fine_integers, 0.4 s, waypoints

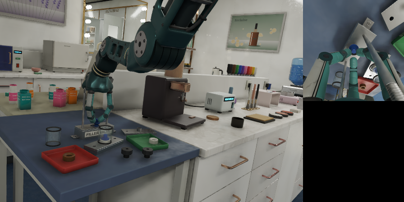R 488 -372 940, 0 0 -100, -87 48 0, 14, tips 0 -14 152, 14 8 152, -13 7 153. Camera 104 344 1160, 26 -95 -18, -95 -28 11
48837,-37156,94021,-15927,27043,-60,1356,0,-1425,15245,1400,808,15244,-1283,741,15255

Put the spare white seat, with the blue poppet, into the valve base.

48828,-37133,93977,-15929,27043,-72,0,0,-727,14875,447,241,14736,-340,171,14747
